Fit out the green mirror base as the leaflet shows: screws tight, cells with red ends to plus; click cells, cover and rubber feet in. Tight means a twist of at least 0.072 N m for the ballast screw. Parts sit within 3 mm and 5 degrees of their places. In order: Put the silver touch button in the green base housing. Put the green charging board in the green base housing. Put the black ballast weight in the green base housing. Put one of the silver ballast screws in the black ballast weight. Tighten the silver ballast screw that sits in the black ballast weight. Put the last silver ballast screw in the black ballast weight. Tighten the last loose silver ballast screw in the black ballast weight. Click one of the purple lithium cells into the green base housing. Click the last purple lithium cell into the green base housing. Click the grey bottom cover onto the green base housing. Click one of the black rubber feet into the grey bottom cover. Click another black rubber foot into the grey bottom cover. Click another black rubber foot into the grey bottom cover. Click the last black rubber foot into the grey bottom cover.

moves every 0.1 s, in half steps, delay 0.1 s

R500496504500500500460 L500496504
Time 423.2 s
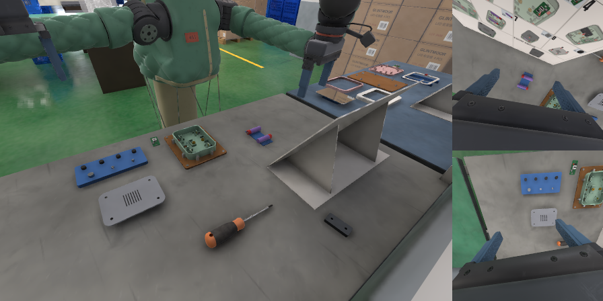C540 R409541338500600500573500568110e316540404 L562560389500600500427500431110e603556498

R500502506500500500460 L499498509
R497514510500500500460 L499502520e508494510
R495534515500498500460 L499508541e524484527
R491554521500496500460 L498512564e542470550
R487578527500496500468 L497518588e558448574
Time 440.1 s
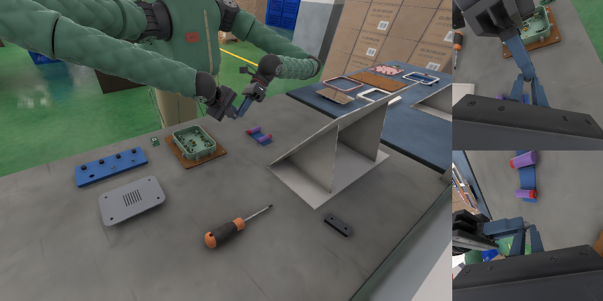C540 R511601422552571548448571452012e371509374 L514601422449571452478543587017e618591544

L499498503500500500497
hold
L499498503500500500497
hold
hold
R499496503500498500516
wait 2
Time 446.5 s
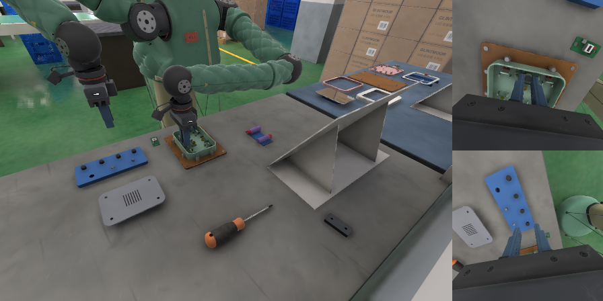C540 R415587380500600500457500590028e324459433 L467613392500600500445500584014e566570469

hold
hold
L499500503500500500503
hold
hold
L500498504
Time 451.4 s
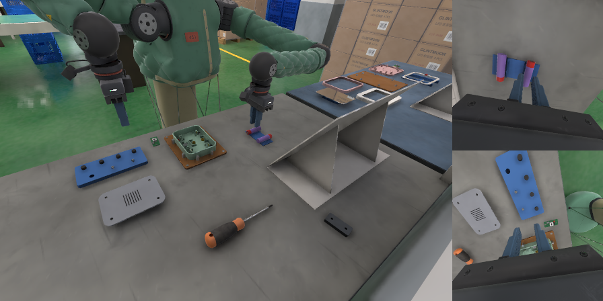C540 R431581374499600500457500590028e331462421 L530609418500600500445500584017e612569513

R545480488e534508462
R526486494e524508473
R511490500e514506481
Re509506485
R501498502
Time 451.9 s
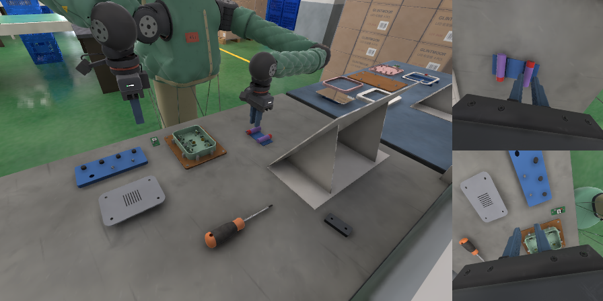C540 R442576371500600500457500590028e338462415 L530609418500600500445500584017e612569513

hold
R500498504
R498500512
R496506521
R492518538
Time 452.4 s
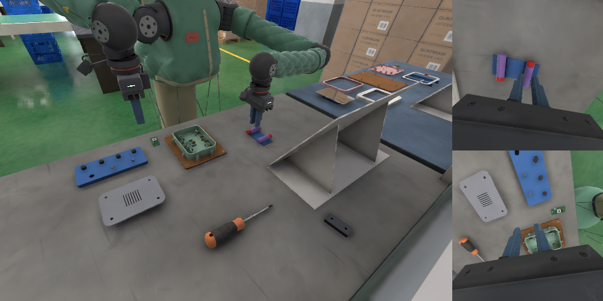C540 R442577371500600500457500590028e338463415 L530609418500600500445500584017e612569513

R489530554500498500500e501504493
R486542572e504502494
R485548586500498500500e506502493
R485552590e508504488
R485556586500498500500e513508480
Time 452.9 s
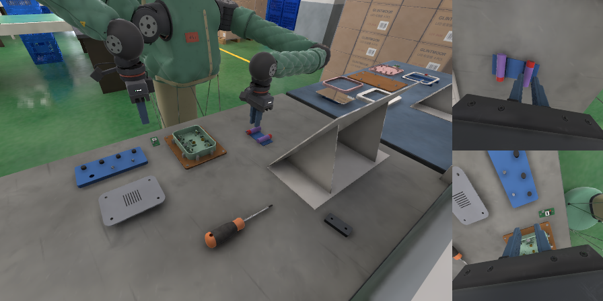C540 R439587387500600500456500590028e337462416 L530609418500600500445500584017e612569513

R488562565e521520466
R493566542e522534452 L501498502
R496566521e521544446
R497560508e520546449
R499542503e514540460
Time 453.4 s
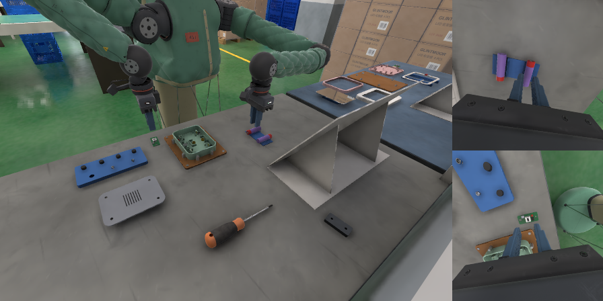C540 R436604401500600500455500589028e341466409 L530609418500600500445500584017e612569513

R500524504e510530472
R500508504e506518483
Re504512488
R501496502
hold
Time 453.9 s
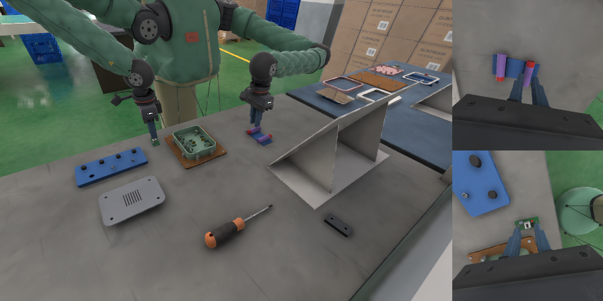C540 R436611401500600500455500589028e343471404 L530609418500600500445500584017e612569514

R501498502
R501504502500498500500
R501510502
R499516503
R499518503
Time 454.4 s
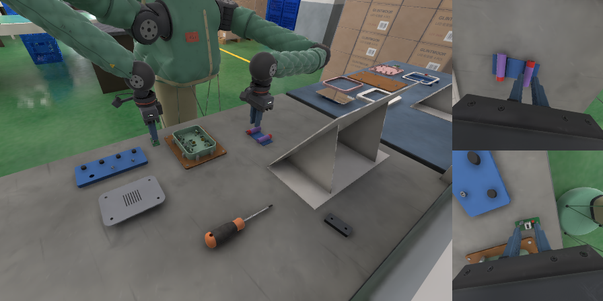C540 R436613401500600500454500589028e343473403 L530609418500600500445500584017e612569514

R499514503
R499510503
R501504502
hold
hold
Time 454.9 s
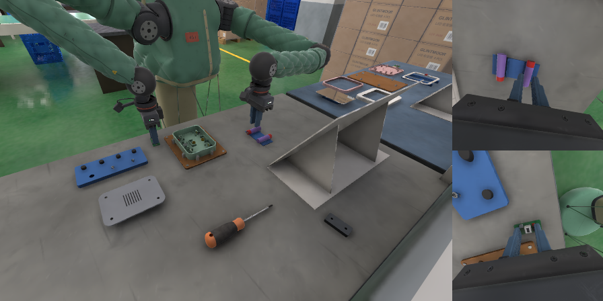C540 R436617401500600500454500589028e344476400 L530609418500600500445500584017e612569514

hold
hold
R499498503
R497498503
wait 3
R499496503500500500472
hold
hold
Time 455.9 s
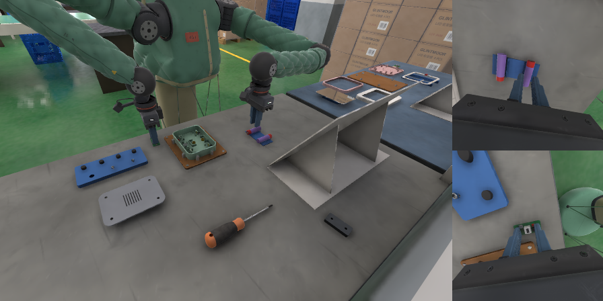C540 R436617401500600500454500589027e343476400 L530609418500600500445500584017e612569514

hold
hold
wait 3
R501488502
R501478502
R499462503
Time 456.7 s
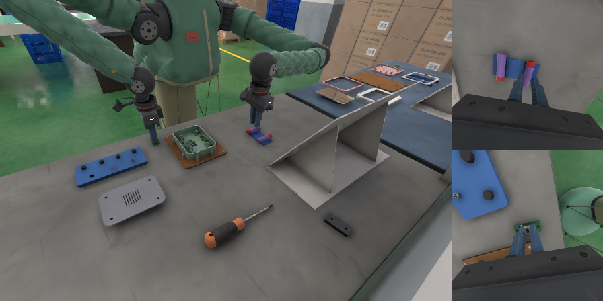C540 R436616401500600500454500589012e343476401 L530609418500600500445500584017e612569514

R499450503e498468522
R509434501500498500500e500462526
R524430495e505470517
R556450484500494500500e533494480
R586476474500492500500e570514444
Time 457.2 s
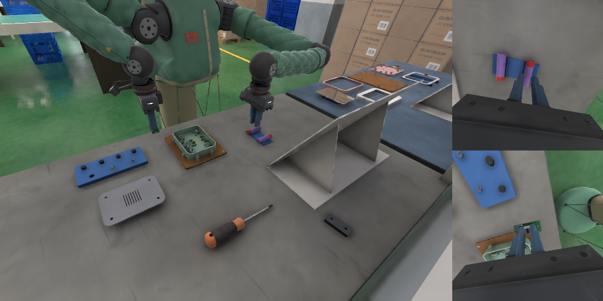C540 R440601400500600500453500588012e342466409 L530609418500600500445500584017e612569514

R601494468500490500500e593516430
R601502468499490498500e601510435
R581516476499492498500e596512444
R557532486499494498500e580518453
R530534494e554522463
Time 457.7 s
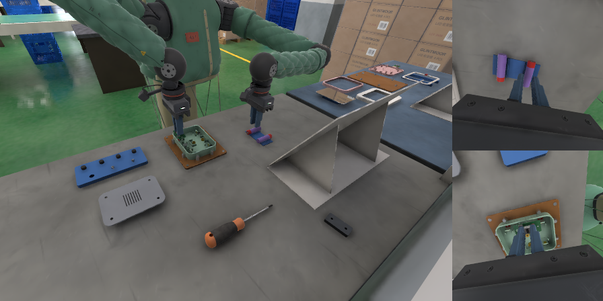C540 R463602392499600500446499584012e364466395 L530609418500600500445500584017e612569513

R508528499e533520476
R499514503e517512484
hold
hold
hold
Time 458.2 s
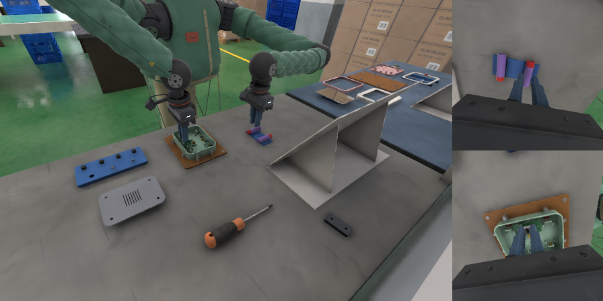C540 R466608391500600500445500584012e371469391 L530609418500600500445500584017e612569513

R501504502
R501510502
R501512502
R499510503
R499508503
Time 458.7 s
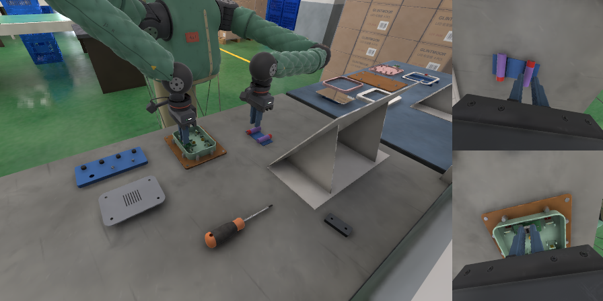C540 R466610391500600500445500584012e373470390 L530609418500600500445500584017e612569513

R499506503
hold
hold
R501498502500500500514
R501498502500500500507
hold
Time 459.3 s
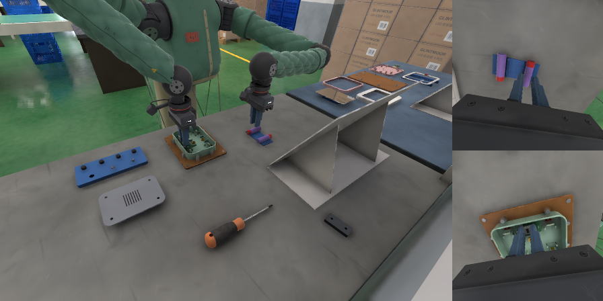C540 R466612391500600500445500584012e373470389 L530609418500600500445500584017e612569513

R499496503
hold
hold
hold
R501488504
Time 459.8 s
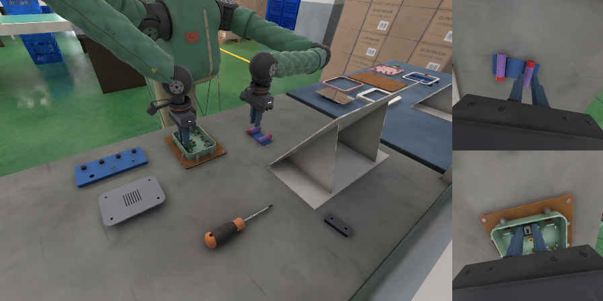C540 R466612391500600500445500584019e373470389 L530609418500600500445500584017e612569513

R501480504
R499474503
R497474503
R499482503
hold
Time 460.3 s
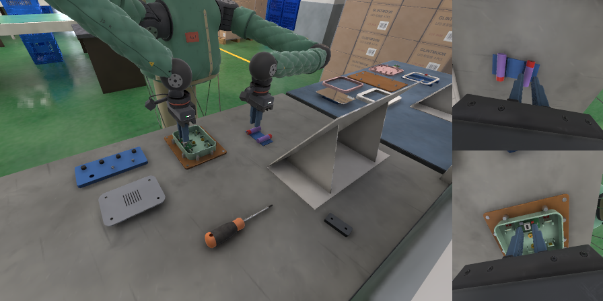C540 R466607391500600500445500584019e371469391 L530609418500600500445500584017e612569513

hold
hold
R500488504500500500540
R499476503500500500540
R500460496499500498540
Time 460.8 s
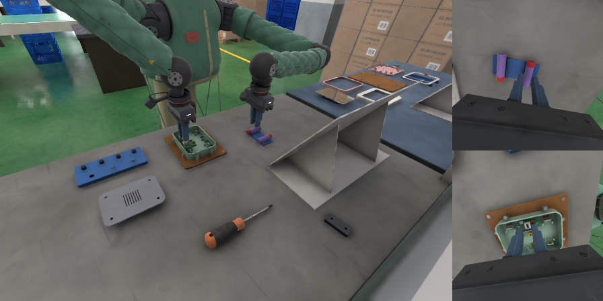C540 R466606391500600500445500584019e370469391 L530609418500600500445500584017e612569513

R501446487499500498540
R501440465498500501524e486490512
R504440447e490494508
R505448444e494502502
R505458453e499506498
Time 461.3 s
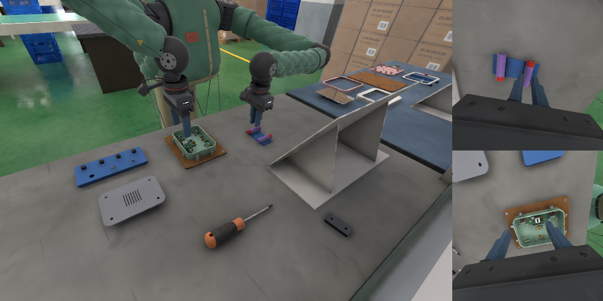C540 R467592382500600500445501584073e363466396 L530609418500600500445500584017e612569513

R504470466e504504494
R501480482e508504493
R500488494
hold
hold
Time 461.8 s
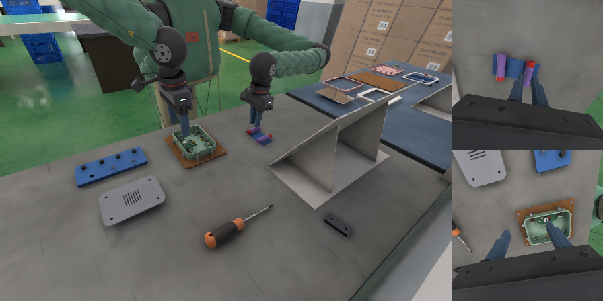C540 R467587375500600500445500584073e361466397 L530609418500600500445500584017e612569513

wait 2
R498496501500502500500
R497494499
R494492496
R490490491499502498500
R488488487499504498500
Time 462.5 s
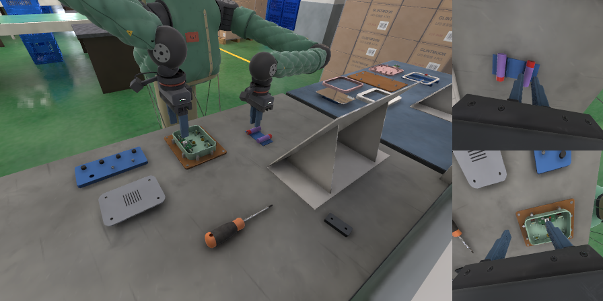C540 R467586374500600500446500584073e360466397 L530609418500600500445500584017e612569513

R485488484499504498500
R483488483497504497500
R481486480497506497500
R478482479499506498500
R475484476499506498500
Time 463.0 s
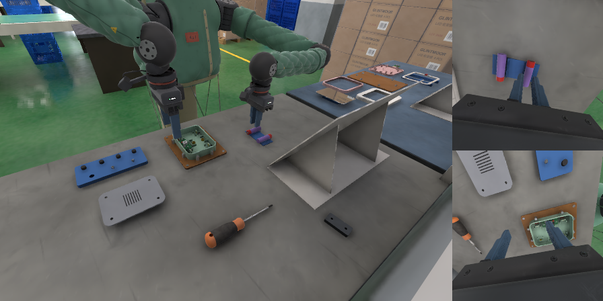C540 R463584370503600498449503586073e353469399 L530609418500600500445500584017e612569513

R474484474499508496500e472526500
R472484473498508494500e468532500
R470484473499508496500e468530502
R467484472499508496500e468532502
R467486472499508496500e468538500
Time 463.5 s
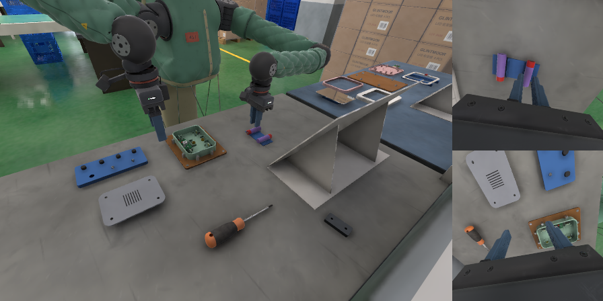C540 R455580361506600497456505589073e342475402 L530609418500600500445500584017e612569514

R466486470500508496500
R466488470500508494500
R465492473500508494500e467546503
R466494475500508496500e467554498
R468496474502508495500e470560495
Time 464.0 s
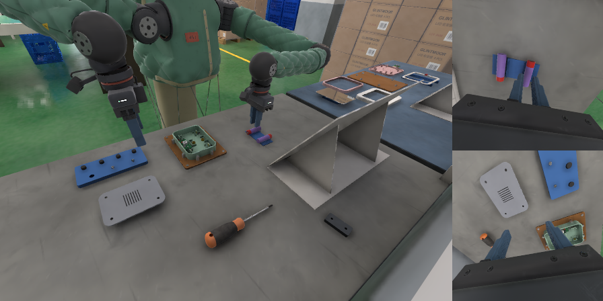C540 R446578353512599497463507593073e330486406 L530609418500600500445500584017e612569514

R470498473501508493500e473558496
R471504477501506493500e474564495
R474504478502506495500e478566494
R479508480504506494500e483572490
R484510481503504492500e485578489
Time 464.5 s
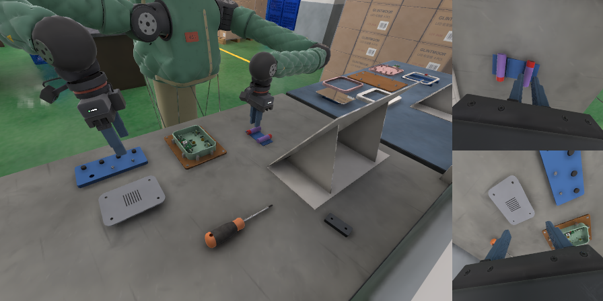C540 R439579346517598498469507595073e320500407 L530609418500600500445500584017e612569514

R489512483503502492500e490586485
R493514483504502494500e494594481
R500514485506502493500e498598479
R506516487506500493500e506600476
R513516488506498493500e511602474
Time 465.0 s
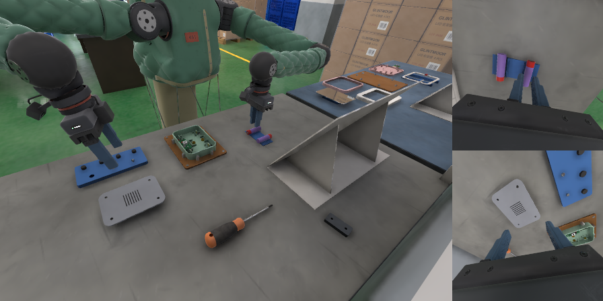C540 R436583340524597502473505596073e316517406 L530609418500600500445500584017e612569514

R518516491504498494500e515602472
R522516491504498494500
R529514492504496494500
R534514493504494494500e536592466
R541512494504494494500e544582465
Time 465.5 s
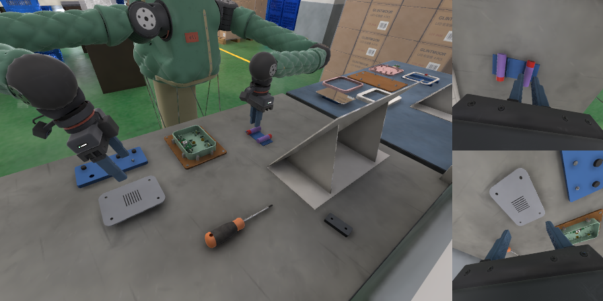C540 R442589336530595508470501596073e319537401 L530609418500600500445500584017e612569514

R550506495505492496500e550578463
R552508496505492496500
R551504497503492497500e557564464
R554500500503492497500e556556467
R556496501501492497500e561548465
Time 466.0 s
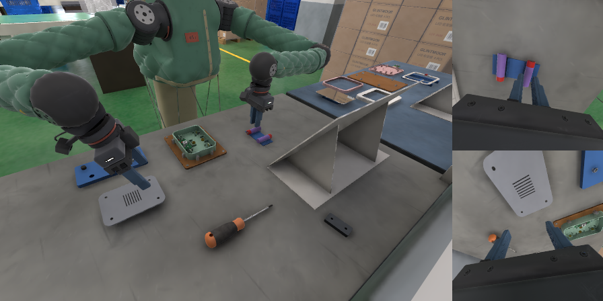C540 R455592334533593514464498593073e330553393 L530609418500600500445500584017e612569514

R560494504501490497500e564548466
R559492502501490497500e564538466
R560490504501490497500e566532467
R561486506499490498500e565532469
R559482507500490500500e567522469
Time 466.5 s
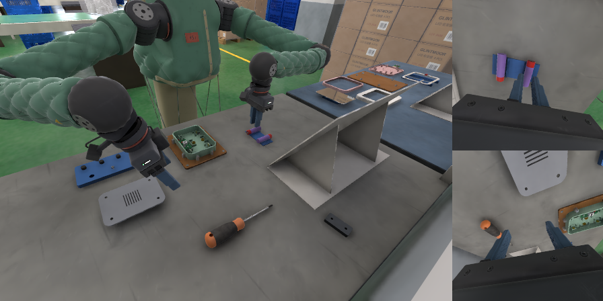C540 R469592334533592519456498590073e344562385 L530609418500600500445500584017e612569514

R557482507498490501500e566520471
R555480508498490501500e564512472
R553480509498490501500e563512475
R551478510498490501500e561508475
R549478508498492501500e558506479
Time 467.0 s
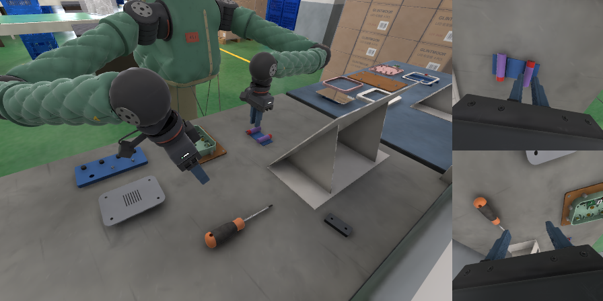C540 R486587335531593522447498585073e358565378 L530609418500600500445500584017e612569514

R544478508498494501500e555504480
R539480510498492501500e551500482
R537480511498492501500
R534478510498494501500
R532480509496496501500e542498487
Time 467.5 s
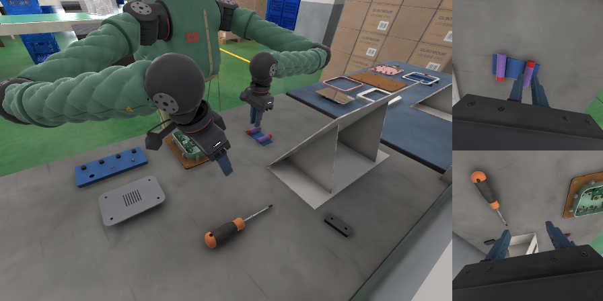C540 R498583337528593523441499581073e370564374 L530609418500600500445500584017e612569514

R526482507496496501500
R523484508497496499500
R518488508498496501500
R513488506
R510490504500498500500
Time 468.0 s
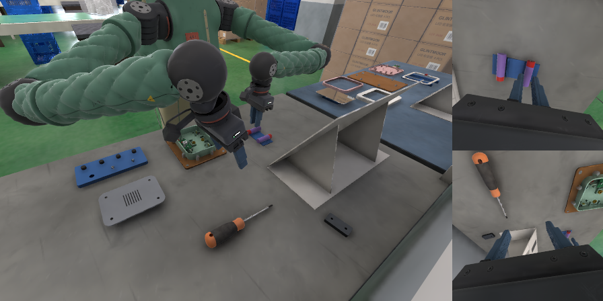C540 R505579338527594522438500578073e377563371 L530609418500600500445500584017e612569513

R506492504
hold
R500496504
Re512500497
hold
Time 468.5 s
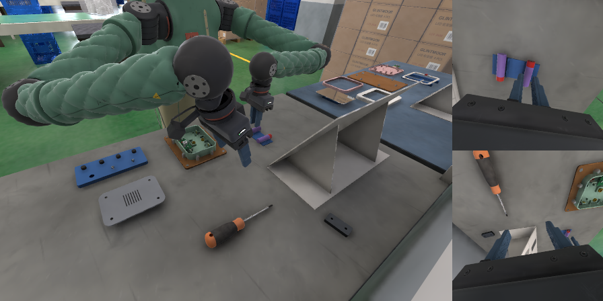C540 R506578338527594522437500578073e379563371 L530609418500600500445500584017e612569513

hold
R506500500
R515502494
R533506485499498498500
R550512475501498497500
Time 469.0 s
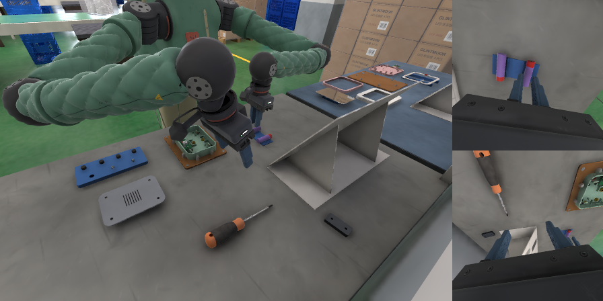C540 R508579338527594522437500578073e380562371 L530609418500600500445500584017e612569514

R566518467501498497500
R582522456501498497500
R591524453502498495500e610510490
R592524454502500495500
R591522453500500496500
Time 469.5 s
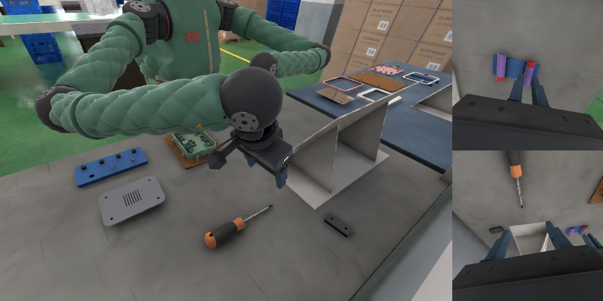C540 R526585327529592525435499576073e401565368 L530609418500600500445500584017e612569514

R591524453500498496500
R590528455500498496500
R588530460500498496500
R578532473501500497500
R570538487501500497500
